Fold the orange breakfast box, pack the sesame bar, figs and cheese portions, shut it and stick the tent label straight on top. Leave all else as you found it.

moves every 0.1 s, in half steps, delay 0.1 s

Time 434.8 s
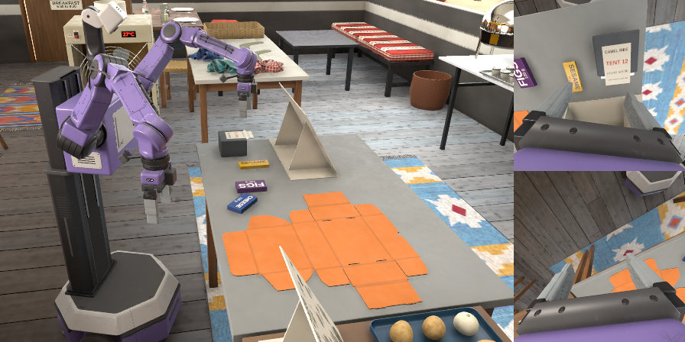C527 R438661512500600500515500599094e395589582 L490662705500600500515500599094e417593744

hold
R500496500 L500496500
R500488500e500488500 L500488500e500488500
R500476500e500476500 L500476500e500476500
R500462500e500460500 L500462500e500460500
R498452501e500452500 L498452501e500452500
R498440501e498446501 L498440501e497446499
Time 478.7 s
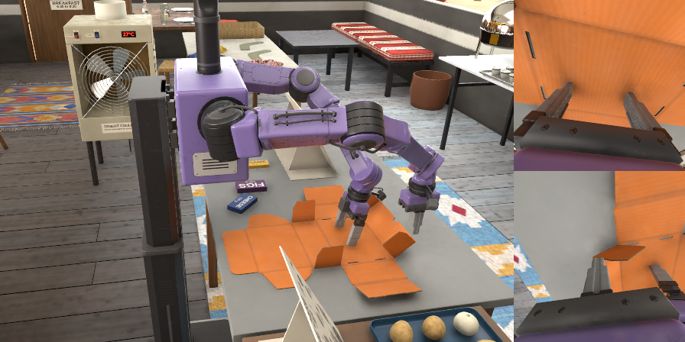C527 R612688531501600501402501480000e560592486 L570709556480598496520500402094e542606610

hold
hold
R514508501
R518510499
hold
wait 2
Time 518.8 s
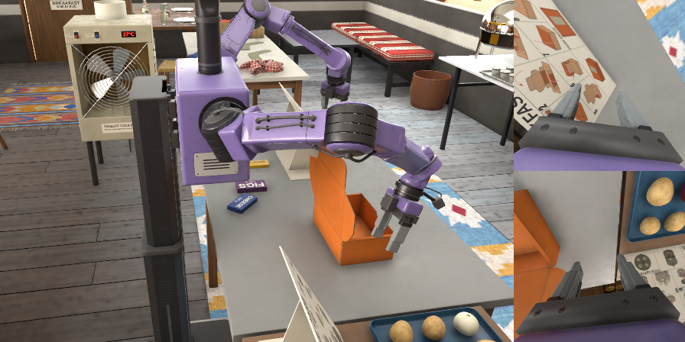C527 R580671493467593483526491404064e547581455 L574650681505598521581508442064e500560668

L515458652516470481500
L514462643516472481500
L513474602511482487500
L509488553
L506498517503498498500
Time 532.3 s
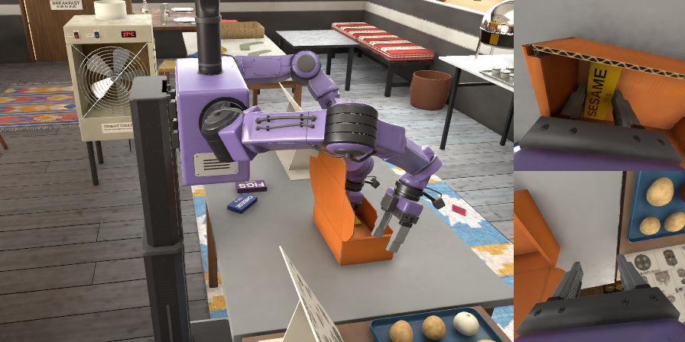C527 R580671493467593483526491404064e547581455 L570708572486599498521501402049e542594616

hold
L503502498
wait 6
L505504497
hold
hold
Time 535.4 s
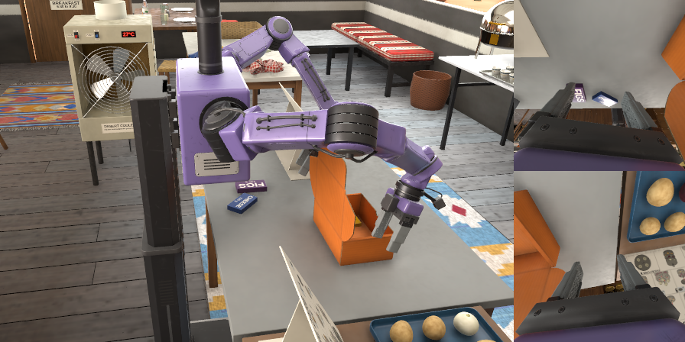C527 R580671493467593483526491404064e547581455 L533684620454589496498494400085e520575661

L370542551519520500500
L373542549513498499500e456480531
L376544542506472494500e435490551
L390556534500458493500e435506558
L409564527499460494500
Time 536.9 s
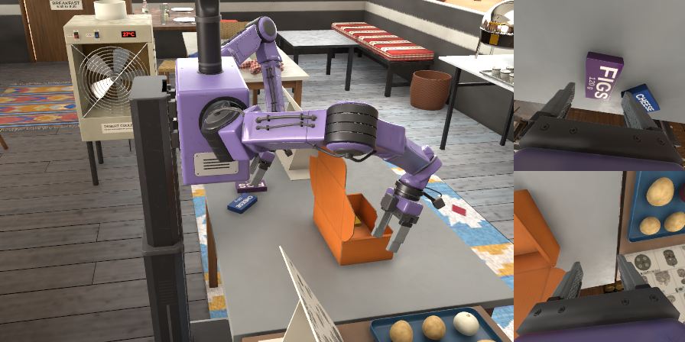C527 R580671493467593483526491404064e547581455 L497700632458591494515501401085e508577673

L504504502
L503504505
hold
L505504504
hold
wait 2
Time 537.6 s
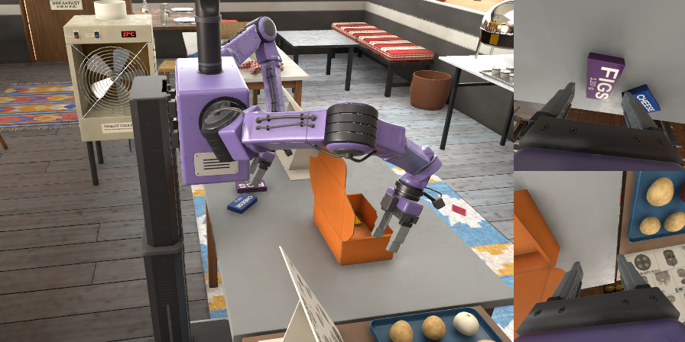C527 R580671493467593483526491404064e547581455 L497700633458591494515501401085e508577673

L505526501500496500490
L507546503500494500500
L507550503
L507536503
L505520501
L505512501
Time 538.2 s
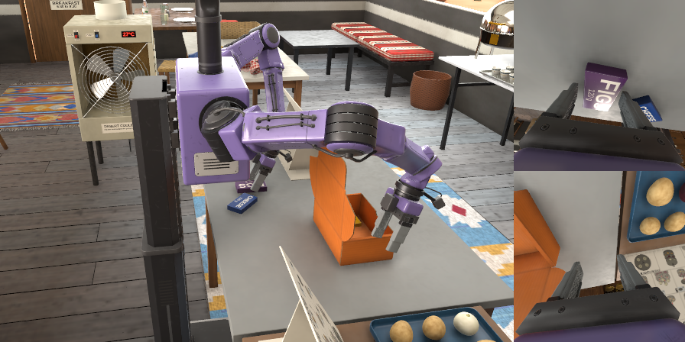C527 R580671493467593482526491404064e547581455 L497707633458591493518501402075e511584673

hold
hold
hold
L504504502500500500476
hold
hold
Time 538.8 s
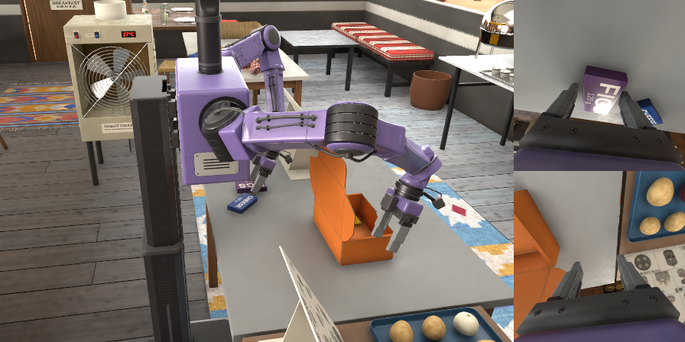C527 R580671493467593482526491404064e547581455 L497708633459591493518501402059e511584673

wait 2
L503502501501500502493
L503496501501500502504
L503486501
L504464502e467456511
L504436502500500500500
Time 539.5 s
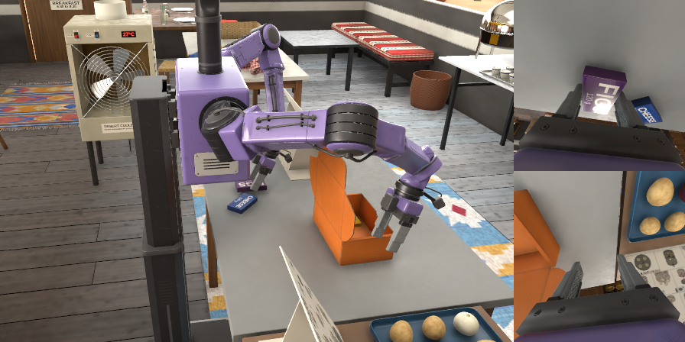C527 R580671493467593482526491404064e547581455 L497705633458591493518501402058e510582673

L503432501
L502456499
hold
hold
hold
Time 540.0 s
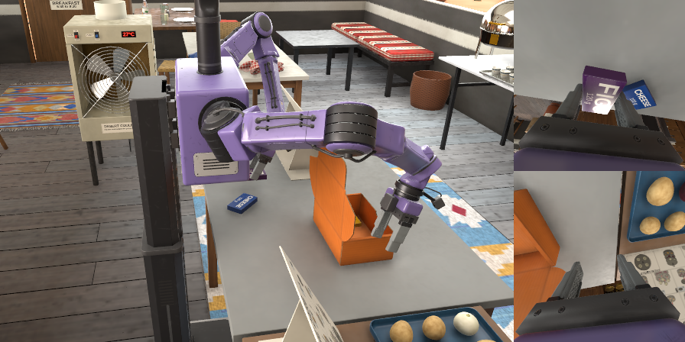C527 R580671493467593483526491404064e547581455 L497696633458591493518501402058e504574673

hold
hold
hold
B500500495
B500500481
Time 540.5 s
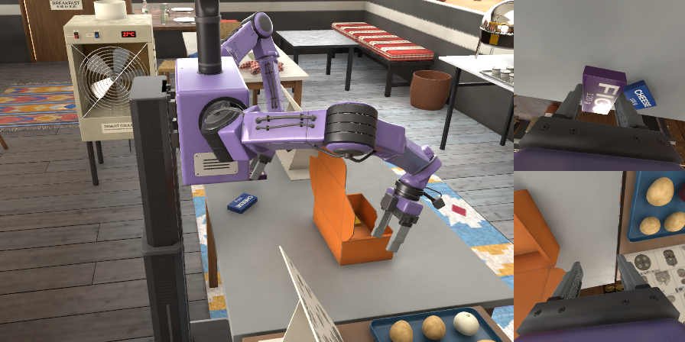C527 R579671493467593483526491404064e547581455 L497696633458591493518501402058e505574673

R503504498 L507502500 B500500463
B500500452
B500500454
B500500469
hold
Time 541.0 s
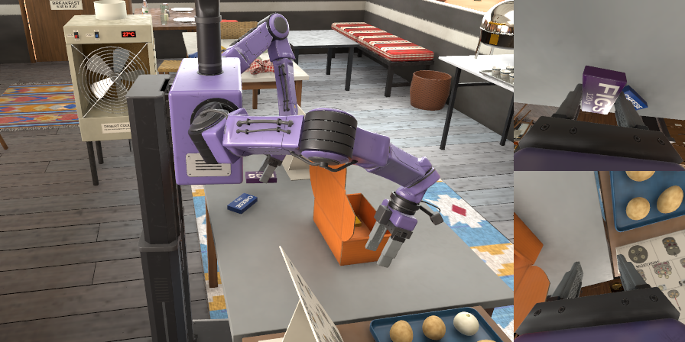C527 R570672477465593487513491401064e533581444 L507695627458591499505501400058e520574667

R506500506 L500504504
hold
R507504500
L506502499
hold
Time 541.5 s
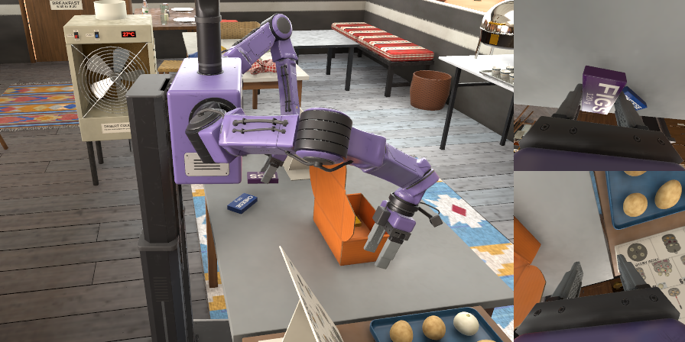C527 R570671477465593487512491401064e533581444 L508696627458591499504501400058e521574666

hold
hold
R504504502 L554490488500498500500
L602476476499496498500
L641464466501494497500
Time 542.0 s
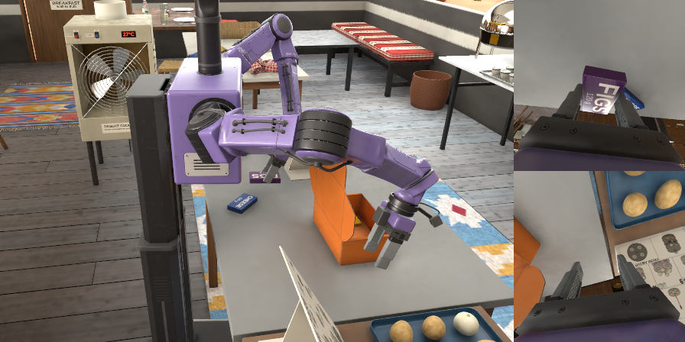C527 R570671478465593487512491401064e533581444 L515694626458591498505501400058e522573665

L645464466501494497500e515486479
L644462467501496497500
R504502500 L641458466498498497500
L638452465497504495500
L635450460499508494500
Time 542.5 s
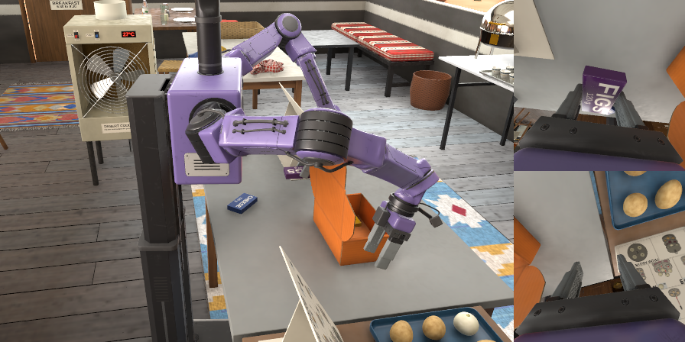C527 R570671478465593487512491401064e533581444 L546684618460592497507500400058e530573657

L625452448499508494500
L613462432500504496500
L594474408501496497500
L576488386501488497500
L563498368501482497500
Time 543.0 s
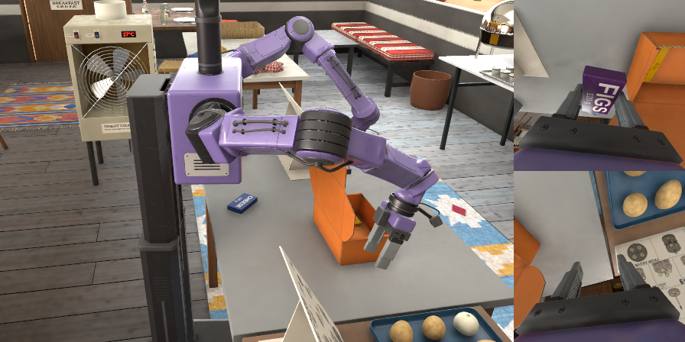C527 R570671478465593487512491401064e533581444 L570675601463593497506500400058e540574641

L556504361501480497500
L552508358501482497500
L549512358501486497500
L546514355500488496500
L541516363500492496500
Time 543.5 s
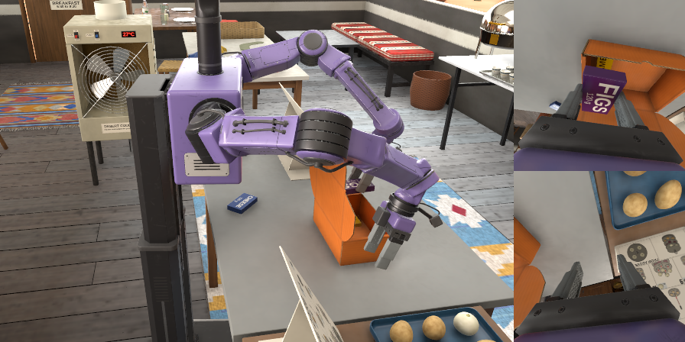C527 R570671478465593487512491401064e533581444 L580676570465593494518500402058e549582618

L528512403
L516508453
hold
hold
L507504503500498500500
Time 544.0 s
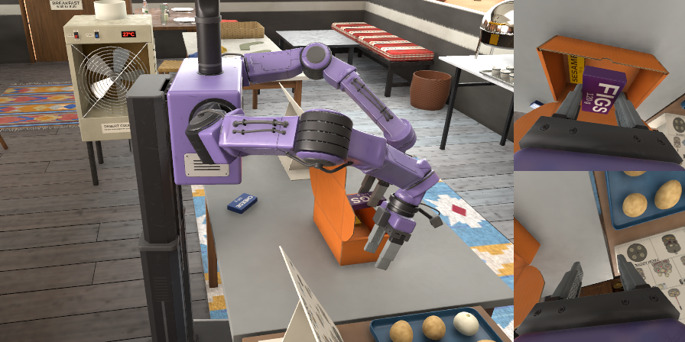C527 R570671478465593487512491401064e533581444 L583677558466594493520500402058e549587608

hold
hold
hold
hold
hold
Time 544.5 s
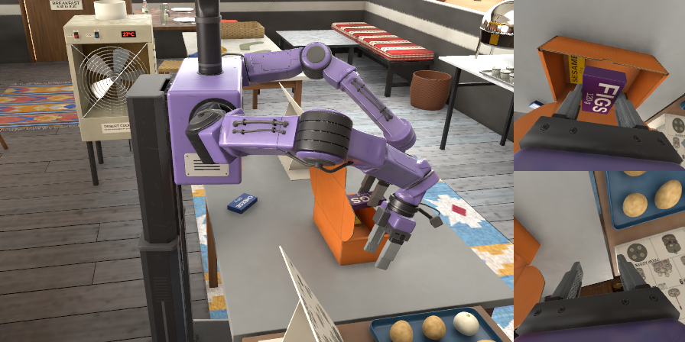C527 R570671477465593487512491401064e533581444 L583677558466594493521500402058e549587609

L481512495
L456526489
L449546489
L463562492
L484586496
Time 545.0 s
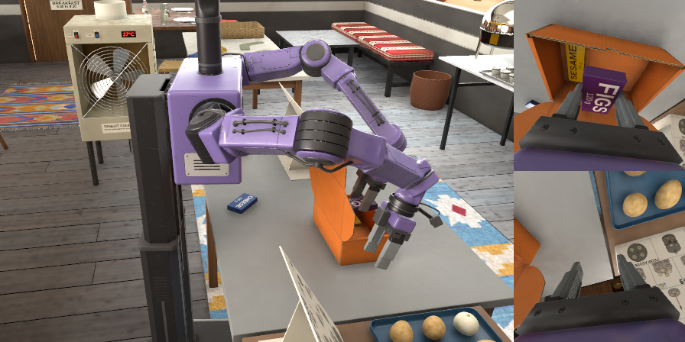C527 R570671477465593487512491401064e533581444 L575684556467594493521500402058e549586609

L498602497
L506602499
L507588496
L506566499
L506550499
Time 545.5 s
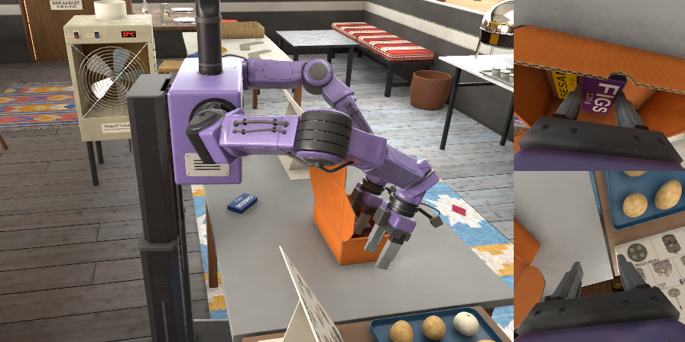C527 R570672477465593487512491401064e533581444 L574704556466594493521500402058e550601605

L506530499
L506516499500500500510
L505510497499500498505
hold
hold
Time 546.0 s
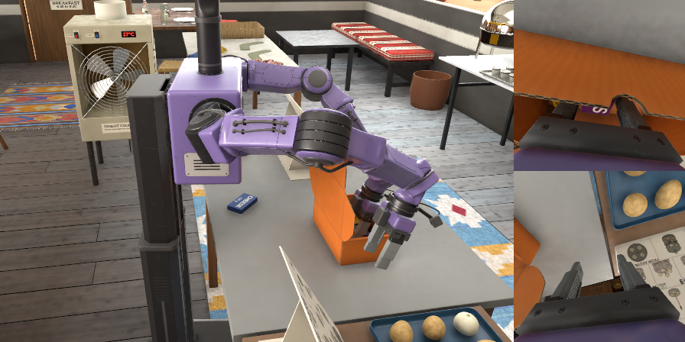C527 R570672477465593487512491401064e533581444 L574707556466594492521500402063e550603605

hold
L506504499
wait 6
L505506497
hold
hold
hold
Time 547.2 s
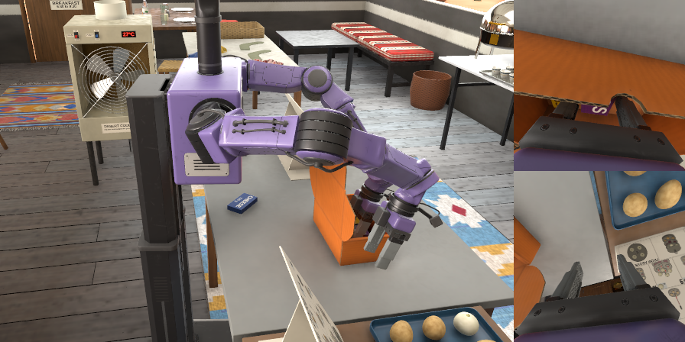C527 R570671477465593487512491401064e533581444 L574707556466594492521499402063e550603605

R507462535499532494460 L505464497
R510420571496564486460 L505422497
R516386596495586480460 L506390499
R513382599493588481472 L503388505
R519380596491584482500e459410520 L503398524501498502500
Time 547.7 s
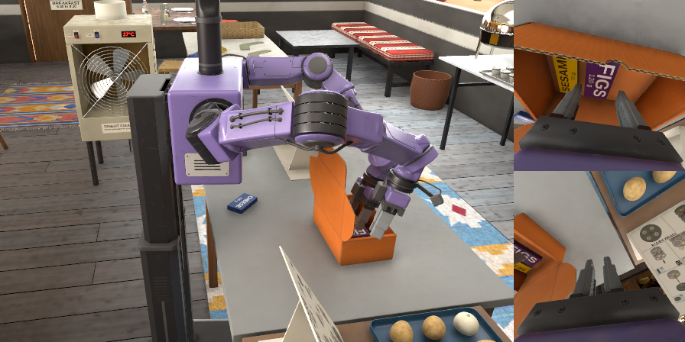C527 R572655492472596499468490406000e530569447 L574691556467594492521499402063e550590608

R523380596490580483500e461408535 L504412545501496502500e480406564
R525386595488578484500e462408549 L504444584501492502500
R520394602487576482500e461406563 L503472617501488502523
R510414618487578482500 L502492642499486503500
R500436631489580481500 L497498645499484503500
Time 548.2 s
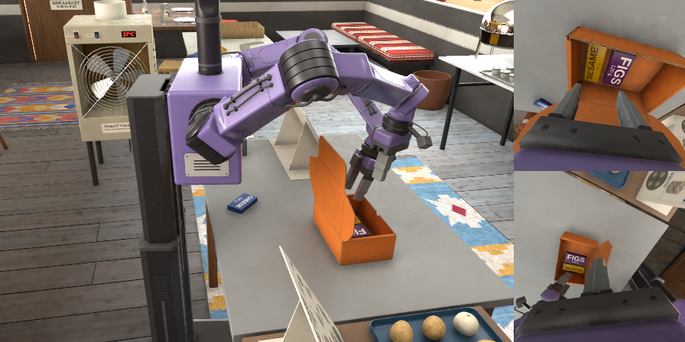C527 R575629514488599502419491442000e526551461 L574678575468594490528499404086e546577625

R492458641491582482500 L486502642501486502500
R490470637493578481500 L471506634501486502500
R493484596496554486500 L453508627501486502500
R497494549 L434512619501484502500
L418520604501486502500
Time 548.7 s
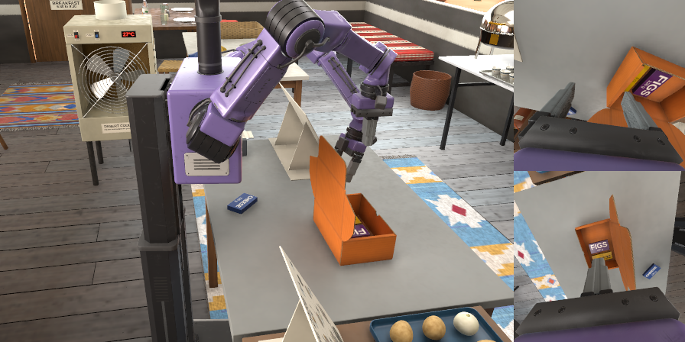C527 R573622539500600499401500488000e521540483 L566678605469594486539499408086e536572647

L404528581501488502500
L390540555501492502500
L381550532498494501500
L378558506498494501500
L382560483499490503500
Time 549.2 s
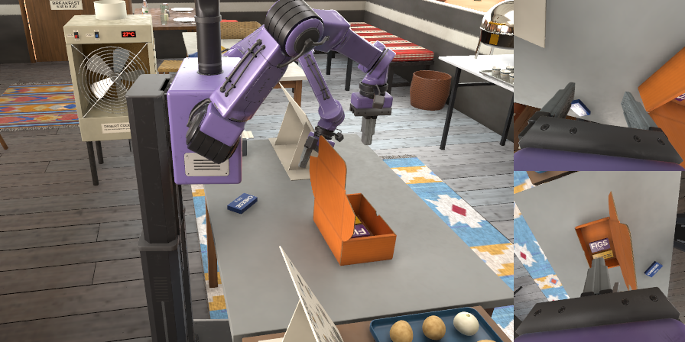C527 R573622539500600500401500488000e521540483 L541687617470594483545498411086e525570660

L393558450503482501500
L407554432503476501500
L440536443503480501500
L473518472
hold
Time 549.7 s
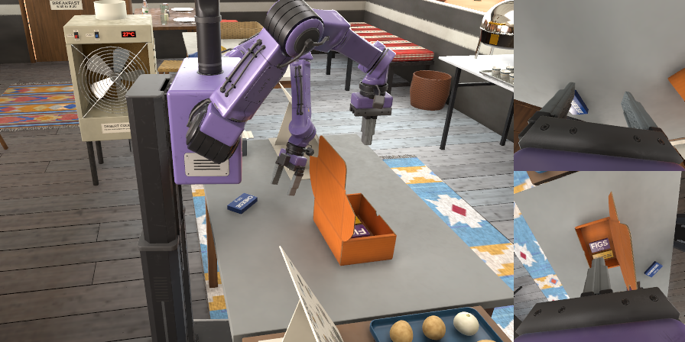C527 R573623538500600500401500488000e521540483 L522696606472594481557500418086e533570651

hold
hold
hold
hold
R505502497
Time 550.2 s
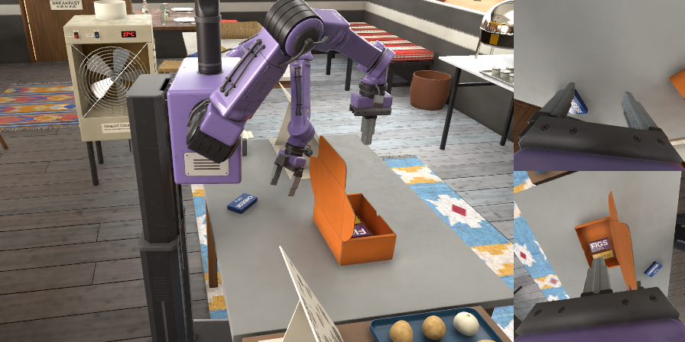C527 R573623539500600500401500488000e521540483 L522696606472594480557500418086e533570651

L507504500
hold
hold
L504502500
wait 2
B499500504
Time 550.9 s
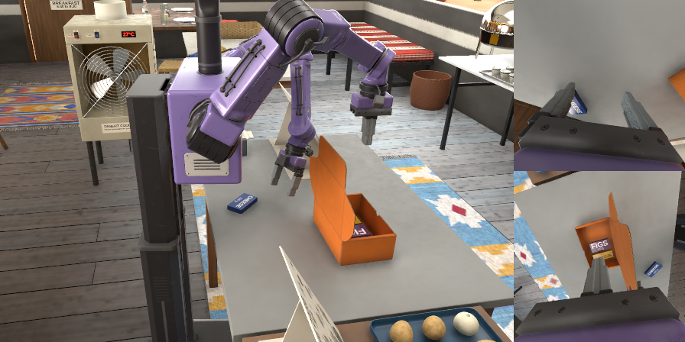C527 R573622538500600500401500488000e521540483 L523696606472594480557500418086e533570651

B494500516
R504500502 B487500533
L499502503 B481499549
R497498507 L498502504 B476499562
B473498569
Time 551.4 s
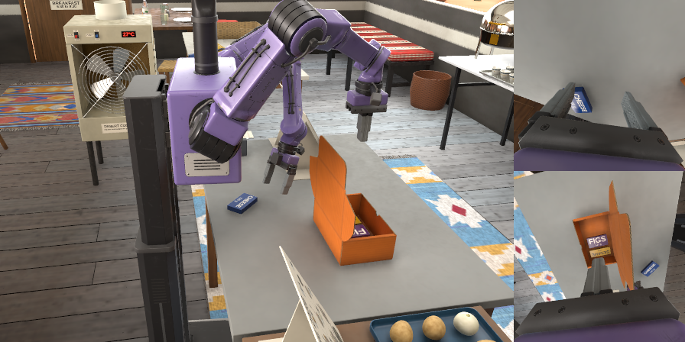C527 R569622550500600500403500478000e523540491 L511696612474594478565500424086e513570659

B472498570
B473498567
B476499558
B481499547
B487500533
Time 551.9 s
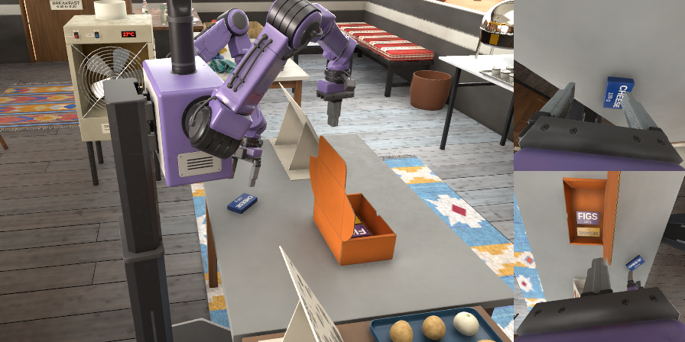C527 R552622573500600500410501456000e522540505 L482696620480594472581500441086e475570666

B494500517
R510504501
L510504501
hold
hold
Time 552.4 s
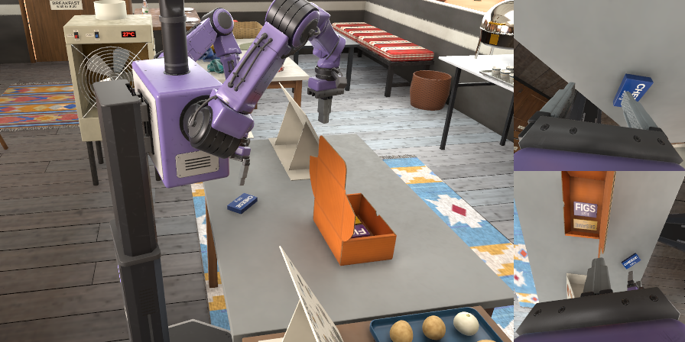C527 R550622576500600500412500452000e522540506 L478696621481594471583500445086e471570666

hold
hold
hold
hold
hold
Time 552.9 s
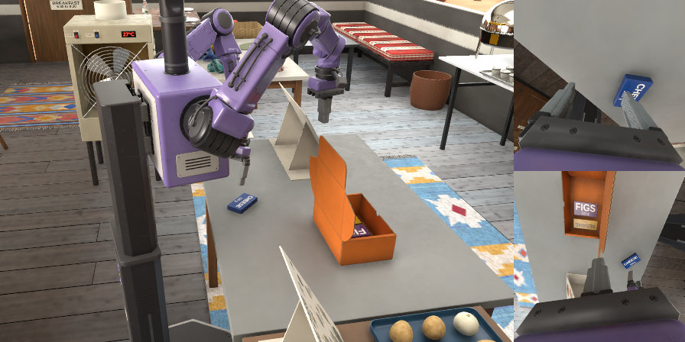C527 R549622577500600500412500452000e522540506 L477696621481594471583500445086e471570666

hold
hold
R503504501 L518502480
L534504456500498500500
L546504437
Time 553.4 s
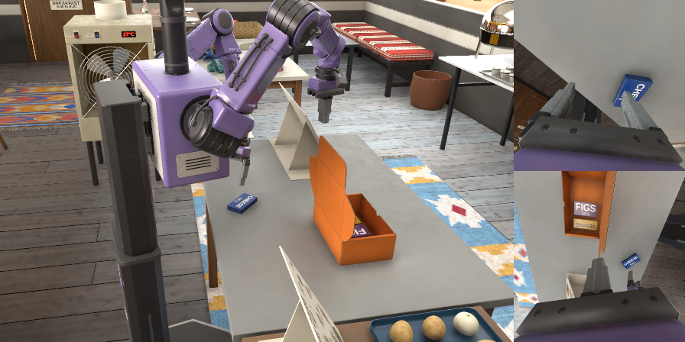C527 R549622577500600500412500452000e522540506 L479696619481594471584500445086e474570664

R505502501 L549504435500498500500
L548502436500498500500
L544508441500498500490
L531538458
L518568480
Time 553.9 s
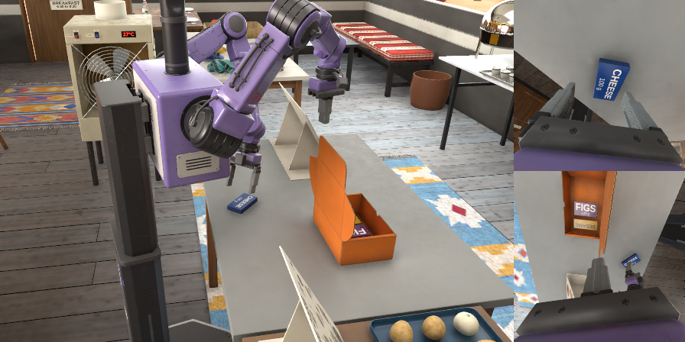C527 R549622577500600500412500452000e522540506 L488697605481594471584500446076e485573654

L509568495
L505548501
L507524503
hold
hold
